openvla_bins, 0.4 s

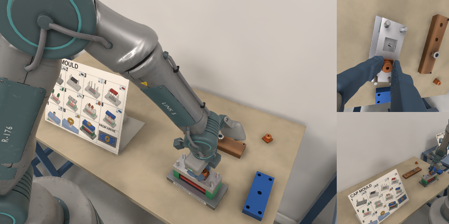R 113 172 754, 15 52 84, 62 -71 33, 22. Base. Camera 758, -6 -72 -69

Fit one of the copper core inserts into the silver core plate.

130 128 128 128 127 128 1 128 128 128
